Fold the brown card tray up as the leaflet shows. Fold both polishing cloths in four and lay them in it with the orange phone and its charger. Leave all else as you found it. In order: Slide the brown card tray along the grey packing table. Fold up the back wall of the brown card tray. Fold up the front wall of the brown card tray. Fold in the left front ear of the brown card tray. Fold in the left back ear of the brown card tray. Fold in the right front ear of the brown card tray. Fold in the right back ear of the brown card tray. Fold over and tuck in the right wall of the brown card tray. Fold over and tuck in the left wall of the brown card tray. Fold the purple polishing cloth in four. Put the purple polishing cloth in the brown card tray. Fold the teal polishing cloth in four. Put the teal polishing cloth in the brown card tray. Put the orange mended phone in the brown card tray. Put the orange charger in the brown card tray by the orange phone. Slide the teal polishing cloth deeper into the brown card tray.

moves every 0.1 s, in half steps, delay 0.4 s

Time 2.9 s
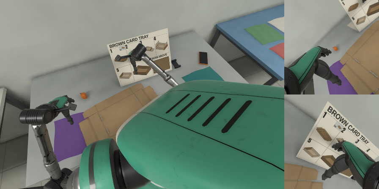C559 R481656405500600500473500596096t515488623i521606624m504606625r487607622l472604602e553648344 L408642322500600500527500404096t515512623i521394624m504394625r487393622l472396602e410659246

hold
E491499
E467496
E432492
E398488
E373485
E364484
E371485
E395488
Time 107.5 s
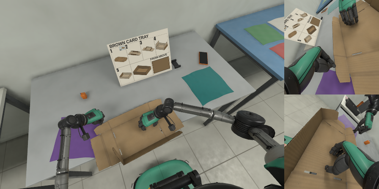C559 R502693316500600500404500472046t516514624i521574625m504576624r488578622l472580609e603635300 L433682320499600502430501428000t508452622i519463620m506456571r490460562l478461556e432631223

Rt499503500 L555498501t508488493i500497503m500499498r500500497l501499498
Rm499502501 L565500509t505516507i496473515m500499497l500500498
L568506519t505515506i497475513m500501498r500499498l500500498
L566510529t504513505m500502499r500499499
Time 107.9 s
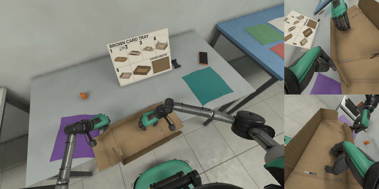C559 R502693316499600499404499472045t516513624i522572624m505574624r488578622l472580609e603635300 L443684314499600500430500428000t509442617i522476612m506453569r490460560l479459555e430632216

Ri499510502 L557512532i499477512m500503500r500499501l500500501
Lt504504501i501487506m500503501r500500502
L509504505t503504501i501489505
L502502501500500500500
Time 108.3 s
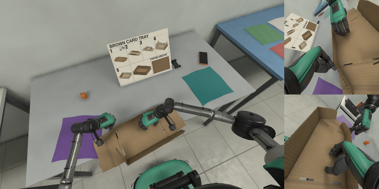C559 R502693316499600500404499472046t515511624i522570624m504574624r488578622l472580609e604635300 L453684316500600500430500429000t509452621i519464619m506453567r490459558l479459553e432634219

Ll501501501
Li501492503
L502504501
hold
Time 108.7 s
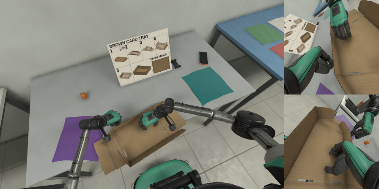C559 R503694316500600500404500472047t516512624i521571625m504575624r488578622l472580609e603635300 L456684319500600500430500429000t509452620i520459622m506456568r490459560l478459554e434635221

Lt502504501i501493502
hold
Li502493502
L497502503
L486498508t502507502i501489504m500500502r500500502l500500501
L474492512t502513502i501483505m500500505l500501502
L468488516t502515502i500481504m500500506l500502503
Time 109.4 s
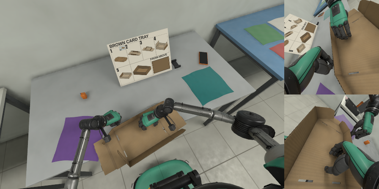C559 R503694316500600500404500472047t516512624i521571624m504575624r488578622l472580609e603635300 L456684319500600500430500429000t509453620i520458623m506456568r490459560l479460555e434635221

R503528503 L464488517i498487502r500500502l500501503
R503524503 L460486509t502505501i498492500
R503520503 L454482502500502500500t502501501i498495499r500500502
R503514503 L453482495i498496499r500500502l500499501
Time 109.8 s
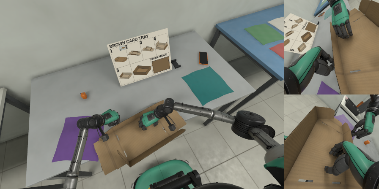C559 R503694316500600500404500472047t516512624i521571624m504575624r488578622l472580609e603635300 L451682321500600500430500429001t511466622i521443627m506456573r490459562l479462557e433634223

R501510503 L455484494500502500500t501499501i498498498
R501506503 L455482494t502499501i499499499r500501501
R501502503 L455480496500502500500i499500500r500501501
R499498502 L455482494i499501500
